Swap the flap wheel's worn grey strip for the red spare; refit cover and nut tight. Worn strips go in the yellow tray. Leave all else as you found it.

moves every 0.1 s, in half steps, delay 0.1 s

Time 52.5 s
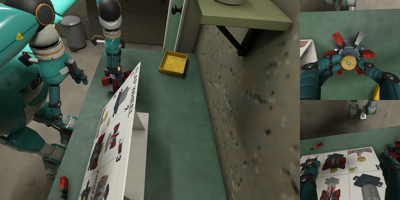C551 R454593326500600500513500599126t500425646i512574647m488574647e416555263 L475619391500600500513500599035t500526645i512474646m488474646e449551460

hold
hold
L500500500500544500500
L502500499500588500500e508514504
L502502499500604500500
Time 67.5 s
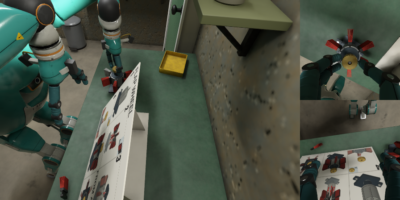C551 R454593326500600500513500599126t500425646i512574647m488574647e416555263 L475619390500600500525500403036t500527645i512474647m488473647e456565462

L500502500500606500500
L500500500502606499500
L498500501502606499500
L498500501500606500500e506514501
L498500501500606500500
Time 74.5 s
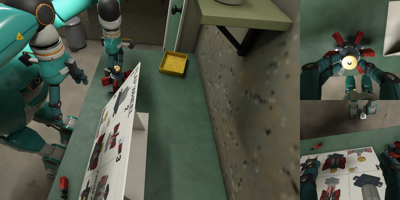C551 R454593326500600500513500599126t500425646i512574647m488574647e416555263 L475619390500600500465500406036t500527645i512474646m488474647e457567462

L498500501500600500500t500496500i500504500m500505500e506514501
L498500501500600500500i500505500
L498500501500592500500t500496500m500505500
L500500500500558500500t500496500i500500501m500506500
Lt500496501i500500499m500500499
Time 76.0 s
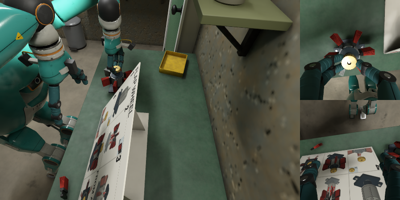C551 R454593326500600500513500599126t500425646i512574647m488574647e416555263 L475619390500600500506500400024t500520645i512479646m488481646e457566462

L501500502500392500500t500482493i500514496m500516495
L501500502500392500500t500480491m500517494
L502500503500392500500t500477490i500516495m500518493
L501500504500392500500t500475488i500518494m500520492e490482500
L501500504500392500500t500474488m500521492
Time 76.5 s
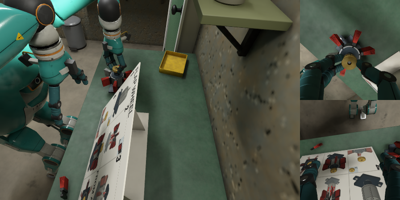C551 R454594326500600500513500599126t500425646i512574647m488574647e416555263 L475619390500600500583500444023t500521645i512479646m488481646e455561461

L501500504498392501500
L499500506498392501500t500475488m500520492e488480501
L499500506500392500500
L498500504500392500500
L496498505501392502500
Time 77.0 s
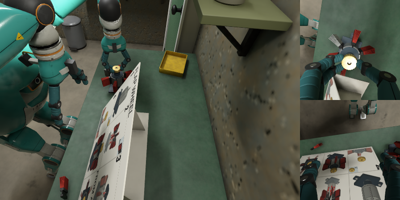C551 R454593326500600500513500599126t500425646i512574647m488574647e416555263 L475619390501600500591500541023t500521645i512479646m488481646e452557461

L496498505501394502500e487476495
L495498503500394500500
L495496503500400500500
L497496502498438501500
L496498501500478500500
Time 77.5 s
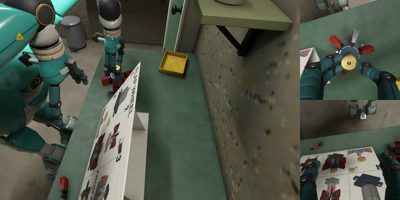C551 R454593326500600500513500599126t500425646i512574647m488574647e416555263 L475618391500600500526500597023t500520645i512479646m488481646e449552460

hold
hold
L496482501
L496466501
L495458503501504502500
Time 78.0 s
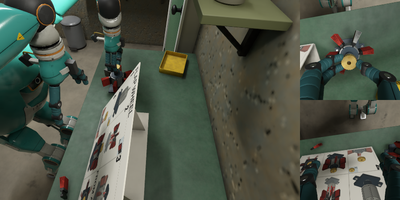C551 R454593326500600500513500599126t500425646i512574647m488574647e416555263 L475615391500600500525500597023t500520644i512479646m488481646e448551460

L498460508500508500500t500478490i500517494m500519493e500506510
L500474522500518500500t500483493i500513496m500515495
L500490539500526500500t500480492i500515495m500517494
L498496547500532500500t500478490i500517494m500519493e492522544
L497498548500536500500t500476489i500519493m500521492e494530545
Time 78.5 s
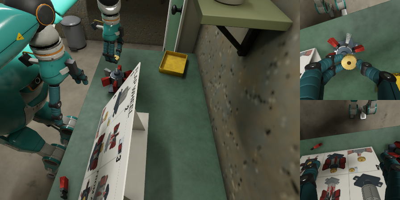C551 R454593326500600500513500599126t500425646i512574647m488574647e416555263 L474609398501600500543500590023t500520645i512478647m488480646e447554467

L497500548501538502500
L498500550501536502500
L498500550500536500500
L498500550500536500500
L498502550500536500500
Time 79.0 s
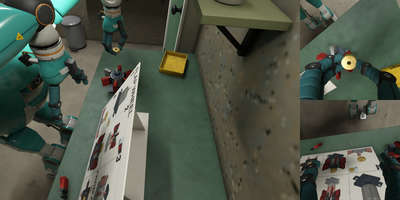C551 R454593326500600500513500599126t500425646i512574647m488574647e416555263 L473609412500600500571500570023t500520645i512479647m488481646e443560479

L498506550500536500500
L498516547502536499500
L499530544502534499500
L498550533501524502500
L499570523501514502500
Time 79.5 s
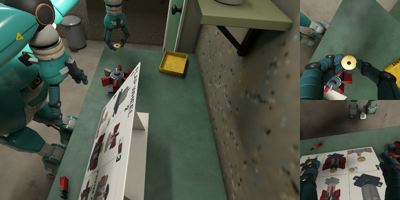C551 R454593326500600500513500599126t500425646i512574647m488574647e416555263 L473618424500600500590500544023t500520645i512479647m488481646e437566488

L500588510500508500500e497522514
L501594502e503520508
L500584500
L500568500
L500548500
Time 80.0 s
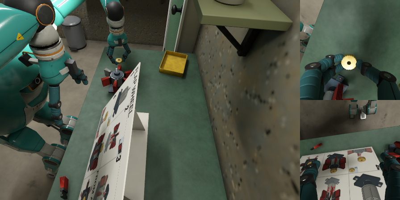C551 R454593326500600500513500599126t500425646i512574647m488574647e416555263 L473640425500600500591500542023t500520645i512479647m488481646e438572490

L500530500
L500520500
L500518500
hold
L500504500
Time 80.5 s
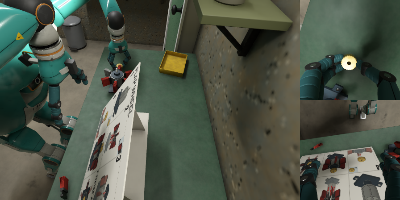C551 R454593326500600500513500599126t500425646i512574647m488574647e416555263 L473644425500600500591500542023t500520645i512479646m488481646e439574490

L500504500
hold
Lt500481492i500514495m500516494
Lt500494498i500505499m500506499
Lt500501500i500499500m500499500
Lt500502500i500498500m500498500
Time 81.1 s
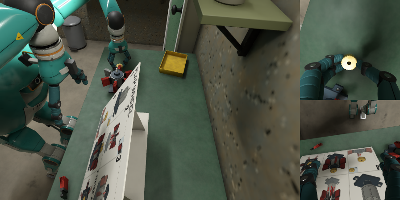C551 R454593326500600500513500599126t500425646i512574647m488574647e416555263 L473644425500600500591500542025t500521645i512478646m488480647e439574490

Lt500503500i500497500m500497500
Lt500503500i500496500m500496500
Lt500505500i500495500m500493500
Li500494500m500492500
Li500495501m500492501
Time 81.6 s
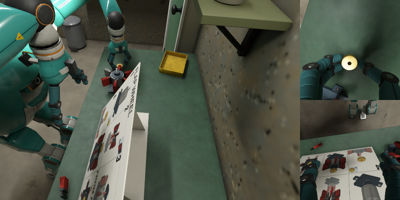C551 R454593326500600500513500599126t500425646i512574647m488574647e416555263 L473645425500600500591500542034t500527645i512475646m488476646e439574490

Li500496501
L500498500t500500501
L500484500i500497501
L500464500i500499500
L500438500i500502500m500502500
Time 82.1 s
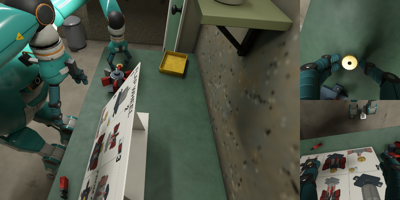C551 R454593326500600500513500599126t500425646i512574647m488574647e416555263 L473642425500600500591500542041t500528646i512470647m488470647e439573490

L499418498e487474502
L499408496500502500500m500503500e489468495
L500408490500508500500
L500424476500518500500i500501500
L501442463500526500500
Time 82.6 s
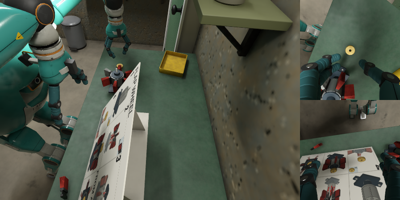C551 R454593326500600500513500599126t500425646i512574647m488574647e416555263 L473620423500600499592500538039t500528646i512472647m488472647e438566488

L503464454501532502500
L502480450503534501500
L502492450500536500500
L502498450499536498500
L503500452499534498500
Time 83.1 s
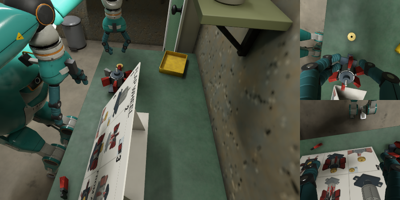C551 R454593326500600500513500599126t500425646i512574647m488574647e416555263 L474613411500600500600500508038t500528646i512473647m488473647e446563478

L503500452500536500500e523490460
L502500450500536500500e522490458
L502500450500534500500e522494458
L503500452500534500500
L503502454500534500500
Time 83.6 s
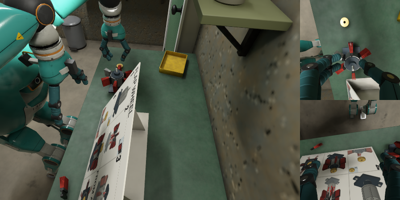C551 R454593326500600500513500599126t500425646i512574647m488574647e416555263 L474612397500600500597500474038t500528646i512473647m488473647e452561466

L502508464500526500500
L500512476499516498500
L499508488499508498500
hold
hold
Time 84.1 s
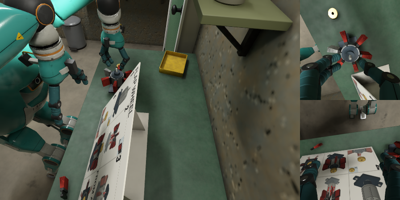C551 R454593326500600500513500599126t500425646i512574647m488574647e416555263 L475614390500600500591500458038t500528646i512473647m488473647e455562461

L503514501t500497500i500503500m500503500
L504526499t500495499i500503499m500504499
L503530501t500497500i500503500
L501526502t500495499i500504499m500504499
L500526500t500501500i500501500m500501500
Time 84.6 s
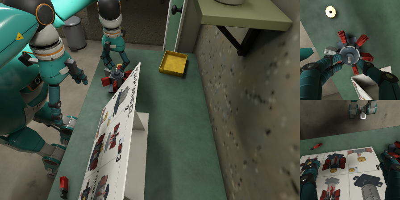C551 R454593326500600500513500599126t500425646i512574647m488574647e416555263 L475620390500600500591500458030t500524645i512476646m488477646e456564462

L500524500t500501500
L500514500
Lm500499500
L500500500
Lt500496500i500503500m500504500
Lt500488500i500511500m500511500
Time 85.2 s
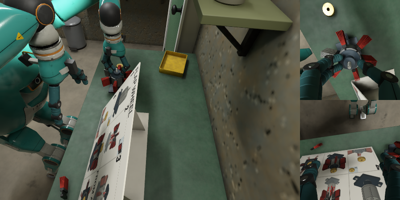C551 R454593326500600500513500599126t500425646i512574647m488574647e416555263 L475623390500600500591500458031t500525645i512477646m488476646e457566462

Lm500511500
Lt500498500i500501500m500501500
Lt500497498i500501499m500502499
L500502500t500491495i500505497m500506497
Lt500486493i500510496m500510496
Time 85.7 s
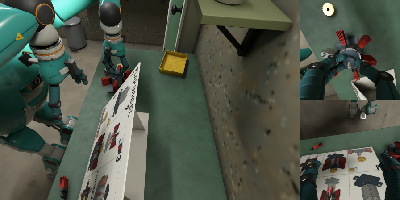C551 R454593326500600500513500599126t500425646i512574647m488574647e416555263 L475623390500600500591500458019t500518646i512482646m488482647e457566462

Lt500487494
Lt500486495i500510497m500511496
Lt500487495
hold
L500496500
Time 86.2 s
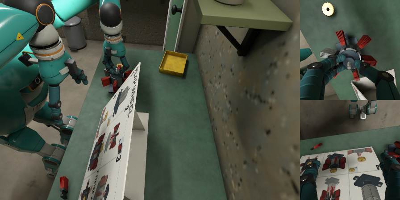C551 R454593326500600500513500599126t500425646i512574647m488574647e416555263 L475623390500600500591500458016t500517645i512483646m488483646e457566462

L500482500
L500464500
L498452501e491478497
L498450501e489476495
L501454502500502500500e491480497
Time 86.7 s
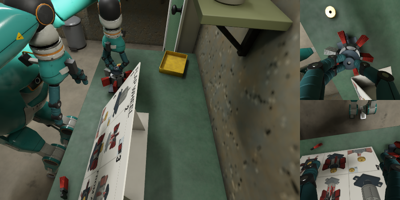C551 R454593326500600500513500599126t500425646i512574647m488574647e416555263 L475615390500600500591500458016t500517645i512483646m488483646e455562461

L505458507500508500500
L511472519500516500500
L518490534500526500500
L523498540500532500500
L524498542500536500500
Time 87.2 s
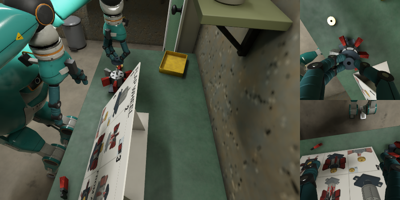C551 R454593326500600500513500599126t500425646i512574647m488574647e416555263 L479608396500600500581499442016t500517645i512483646m488483646e453562465

L525500544500536500500
L525500544502536499500
L525500544502536499500
L522500543500536500500
L522502543500536500500
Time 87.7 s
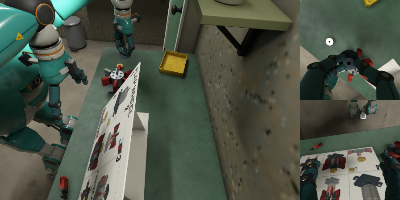C551 R454593326500600500513500599126t500425646i512574647m488574647e416555263 L485608407500600500560500420016t500517645i512483646m488483646e451566473

L525504544502536499500
L524516542502536499500e490510521
L521530539500534500500e490514524
L516550530500526500500e494524523
L511570519500516500500e498526518
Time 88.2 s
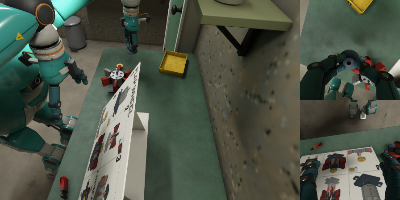C551 R454593326500600500513500599126t500425646i512574647m488574647e416555263 L491613419500600500531500405016t500517645i512483646m488483646e449571479

L506588508e500528514
L501594502500502500500
L500584500
L500568500
L499548498
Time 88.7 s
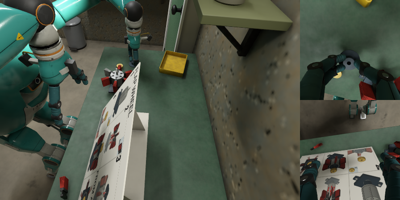C551 R454593326500600500513500599126t500425646i512574647m488574647e416555263 L492636420500600500526500403016t500517645i512483646m488483646e450579482

L499530498
L502520499
L500518500
L500510500
hold
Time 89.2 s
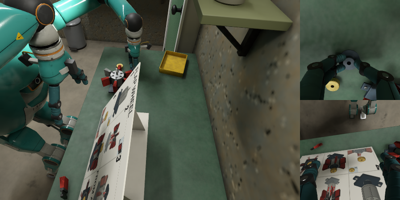C551 R454593326500600500513500599126t500425646i512574647m488574647e416555263 L492644420500600500526500403016t500517645i512483646m488483646e450581482

hold
L500504500t500490496i500508497m500508497
Lt500497499i500503499m500503499
Lt500501500i500499500m500499500
Lt500502500i500498500m500498500
Lt500503500i500496500m500497500
Lt500504500i500496500m500495500
Lt500504500i500496500
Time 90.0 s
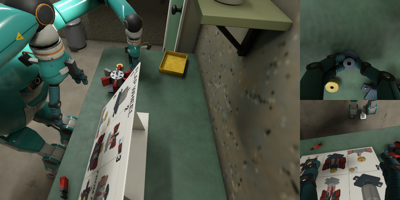C551 R454593326500600500513500599126t500425646i512574647m488574647e416555263 L492644420500600500526500403022t500520645i512480646m488481646e450581482

Li500496500m500496500
L500498500t500502500m500496501
L498482501i500497501
L500460500i500499501m500499501
L500436500e493472497
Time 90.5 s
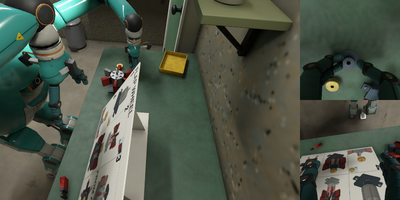C551 R454593326500600500513500599126t500425646i512574647m488574647e416555263 L492641420500600500526500403030t500523645i512477646m488476646e450580482

L500418500t500501500
L496408498500504500500t500501501
L490412492500510500500t500501501
L478428481500518500500
L468448474501528502500
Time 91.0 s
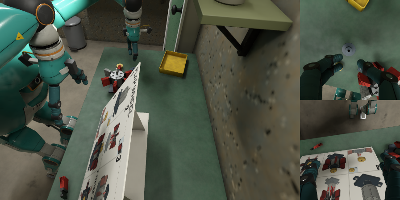C551 R454593326500600500513500599126t500425646i512574647m488574647e416554263 L490619419501600499521499402031t500524646i512477646m488477647e449572480

L463468470501534502500
L460484469500536500500
L459496468500536500500e500486490
L460500467500536500500e504490488
L460500467500536500500
